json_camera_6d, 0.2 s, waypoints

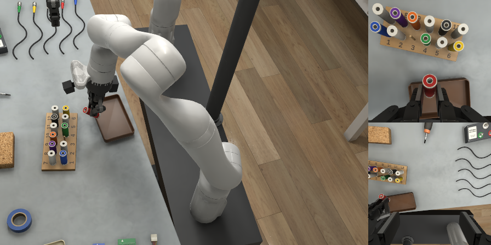R -359 -308 1273, -14 56 81, -24 -82 52, 85. L -266 -46 1356, -28 59 76, -31 -80 51, 19. Camera 1240, 14 -56 -81
{"right": {"position": [-0.359, -0.308, 1.273], "rotation": [-0.960, 0.124, -0.251, -0.242, -0.816, 0.525], "gripper": 0.085}, "left": {"position": [-0.266, -0.046, 1.356], "rotation": [-0.910, 0.094, -0.404, -0.309, -0.804, 0.509], "gripper": 0.019}}

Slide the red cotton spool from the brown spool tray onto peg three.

{"right": {"position": [-0.359, -0.308, 1.272], "rotation": [-0.960, 0.123, -0.252, -0.242, -0.816, 0.525], "gripper": 0.085}, "left": {"position": [-0.275, -0.040, 1.342], "rotation": [-0.866, -0.030, -0.499, -0.265, -0.818, 0.510], "gripper": 0.000}}
